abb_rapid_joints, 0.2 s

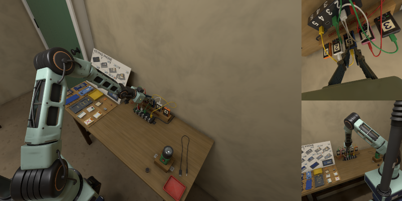R joints -43 51 -33 105 45 -13 -1, 694 83 137, 73 -22 -64, 29 96 0, 18. Torso joints 418. Base. Camera 111 -299 867, 57 37 -73, 60 -79 7
MoveAbsJ [-42.8,50.7,-32.7,105.4,45.0,-12.9,-1.0], vmax, fine, tool0;
g_MoveTo 18.3;
Set_torso [418.5];
Set_base [0.0,0.0,0.0];

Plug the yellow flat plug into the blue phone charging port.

MoveAbsJ [-25.0,44.1,-15.5,109.0,22.7,-18.9,-0.6], vmax, fine, tool0;
g_MoveTo 18.1;
Set_base [0.0,-0.1,0.0];
